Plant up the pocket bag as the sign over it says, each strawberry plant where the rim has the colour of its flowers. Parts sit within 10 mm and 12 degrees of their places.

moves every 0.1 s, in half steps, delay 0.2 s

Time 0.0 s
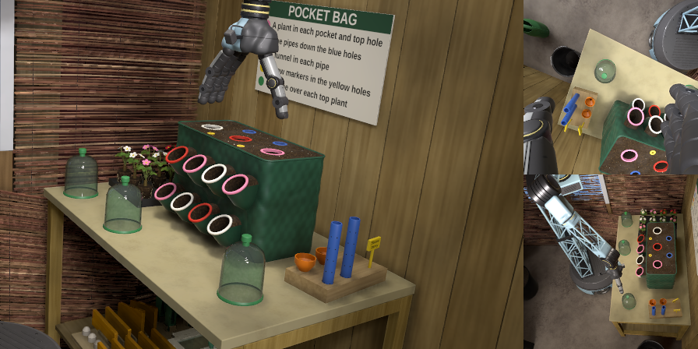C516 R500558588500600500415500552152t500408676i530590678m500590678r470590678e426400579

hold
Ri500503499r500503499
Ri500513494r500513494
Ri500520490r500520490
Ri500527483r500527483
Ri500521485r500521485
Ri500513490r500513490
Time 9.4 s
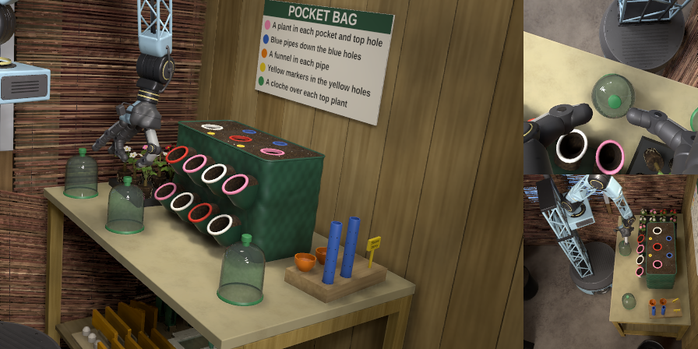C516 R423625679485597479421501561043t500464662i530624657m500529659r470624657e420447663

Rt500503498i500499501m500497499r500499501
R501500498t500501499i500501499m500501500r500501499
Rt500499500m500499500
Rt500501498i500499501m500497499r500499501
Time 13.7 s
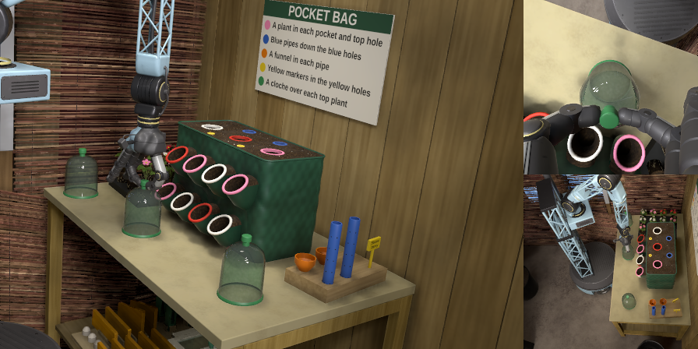C516 R435640675500600500421500562018t500477657i530608670m500518659r470608670e425456675

R501486498
R502474494
R513468475
R525470452500502500500e496478414
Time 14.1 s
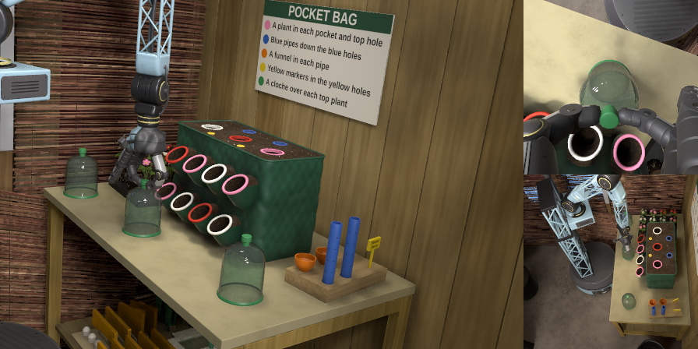C516 R435639675500600500421500562018t500477657i530603674m500518660r470603674e425455674

R538480429500504500500e502486403
R544488418500506500500e506496398
R550494405500506500500e506502394
R557496393500506500500e505506396
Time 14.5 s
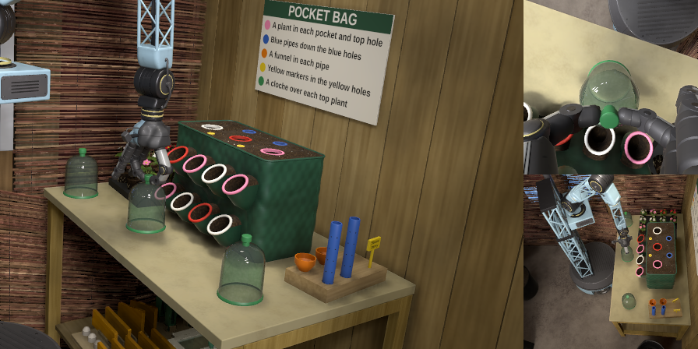C516 R439634667500600499422500562018t500477657i530602674m500518660r470602674e424450659

R559500385500506500500e503510401
R561500386501506498500e501514407
R561502386500506500500e498518404
R562502384500506500500e495520401
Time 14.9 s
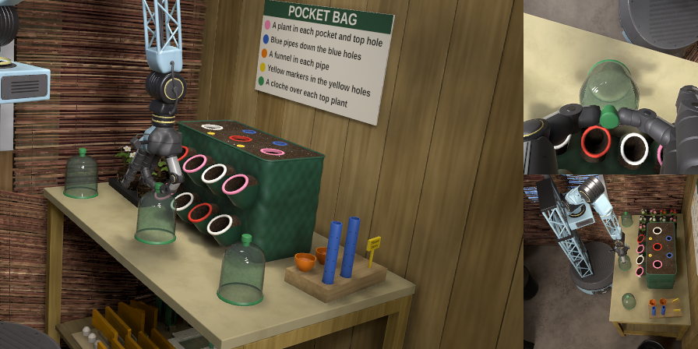C516 R450633646500600500425500566018t500477657i530602674m500518660r470602674e424451637

R562502384500506500500
R561502386499506497500
R556502395499506497500
R546502410498506499500
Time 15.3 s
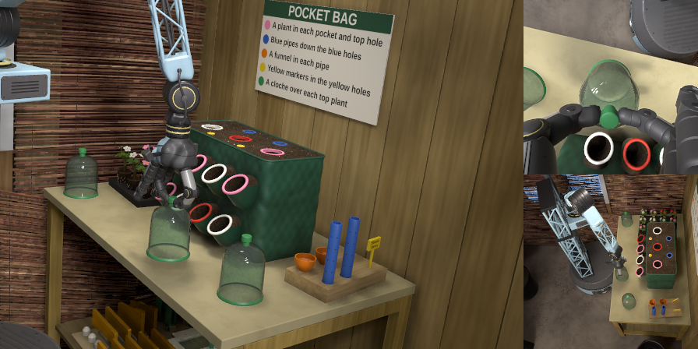C516 R462634622499600500428499569018t500477657i530602674m500518660r470602674e423456616

R537500432500504500500
R526500456
R514500473499502497500
hold
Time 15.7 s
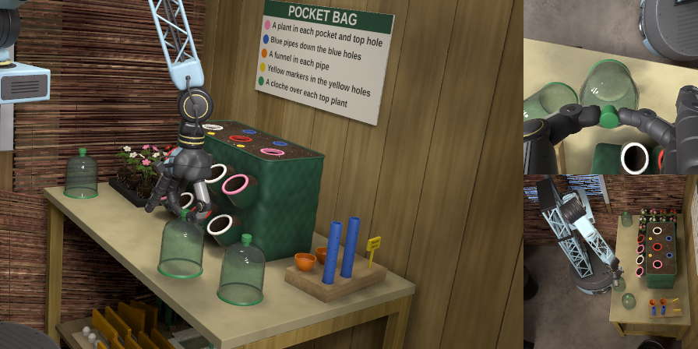C516 R472634604499600500430499571018t500477657i530602674m500518660r470602674e421461602

hold
hold
hold
R500506500
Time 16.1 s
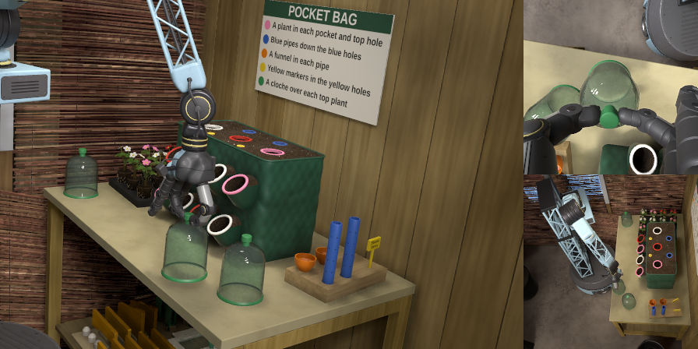C516 R473634600500600500431500572018t500477657i530602674m500518660r470602674e421462600

R500514500
R500522500
R498524499
R497522501
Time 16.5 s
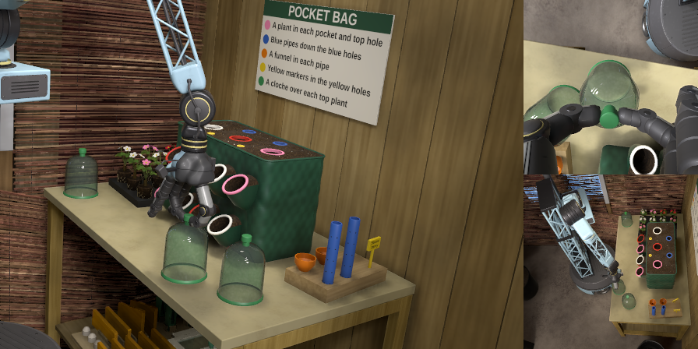C516 R474636600500600500431500572018t500477657i530602674m500518660r470602674e422463600

R499518502
hold
hold
hold
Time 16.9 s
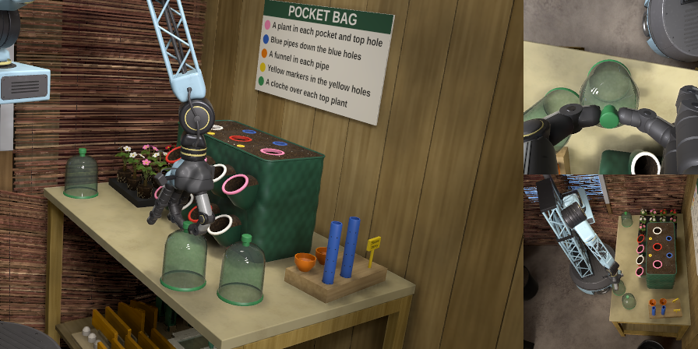C516 R473640600500600500431500572018t500477657i530602674m500518660r470602674e424466600

hold
R500502500t500504499i500503498m500494498r500503498
Rt500501500i500501500m500499500r500501500
Rt500499500m500501500
Ri500501499r500501499
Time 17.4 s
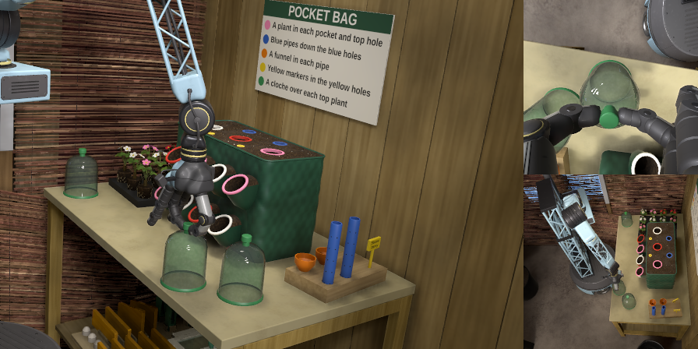C516 R474641600500600500431500572018t500477657i530602674m500518660r470602674e425466600

Rt500499500
Rt500498500m500501500
Rt500494500i500506497m500506500r500506497
R498500499502500501500t500493501i500514491m500508500r500514491
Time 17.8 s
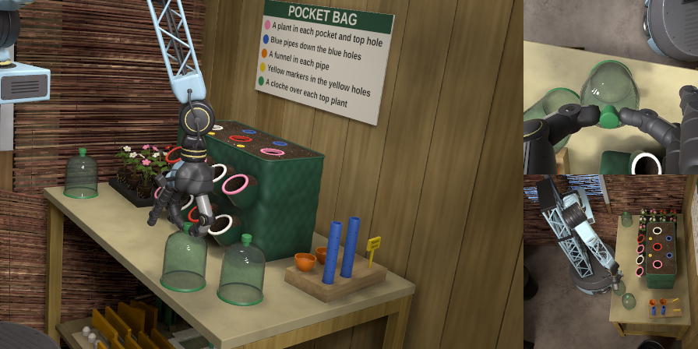C516 R474641600500600500431500572021t500475658i530601674m500520660r470601674e425466600

Rt500496500i500517488m500506500r500517488
Rt500500501i500514490m500502500r500514490
R501492503t500501500i500509492m500501500r500509492
R499478502t500497500i500506495m500505500r500506495
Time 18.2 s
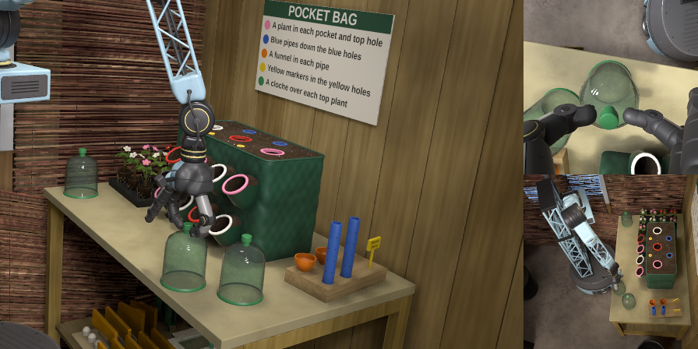C516 R473641600500600501431499572033t500470658i530614666m500527660r470614666e424467599

R497460501t500498500i500505496m500503500r500505496
R495446502t500495500m500505500
R484438520497500501500t500492503m500507503
R470434544497502503500t500490509m500510509
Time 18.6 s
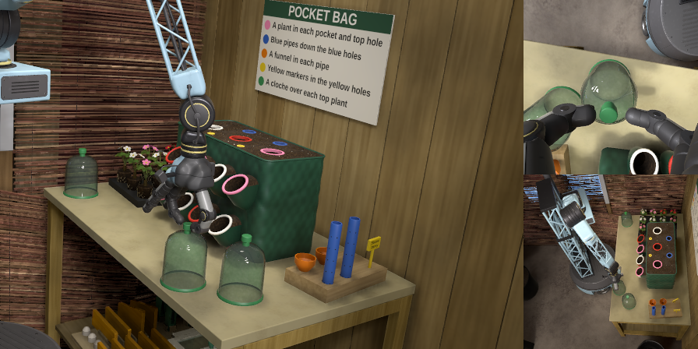C516 R473637600500600501431499572038t500469658i530624658m500530660r470624658e422464599

R452434570t500490512m500511513
R440434581498502506500t500488514m500507512
R433436589498504506500t500488510m500509509
R431438593496504505500t500489506m500510505
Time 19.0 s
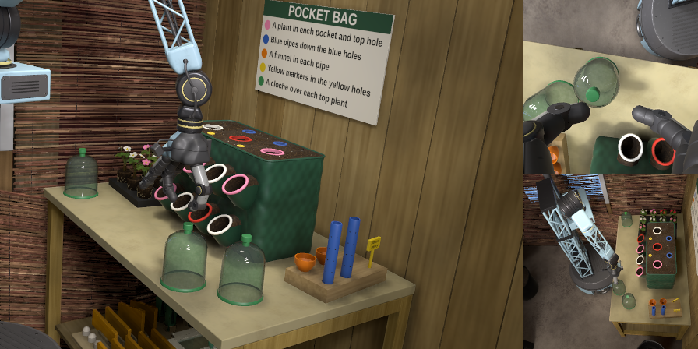C516 R468624608499600499431500573059t500459666i530624658m500541669r470624658e415452607

R431442594496504505500t500492502m500509502
R428448596495504507500
R428454598497504508500m500503500
R427458599498504506500
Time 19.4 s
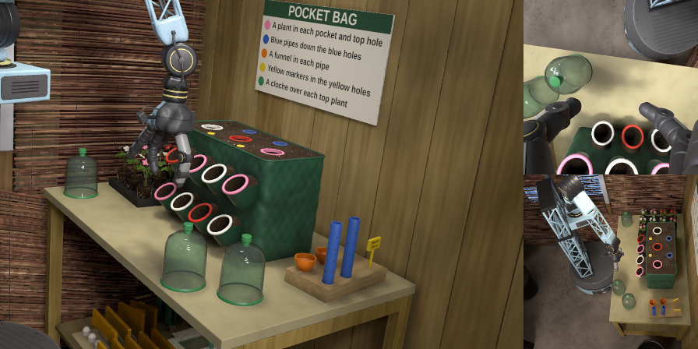C516 R454611627496600496433500575085t500444677i530624658m500553678r470624658e406438622

R425462599498504506500
R424462601497504508500
R426464601497502508500
R426462601496502505500
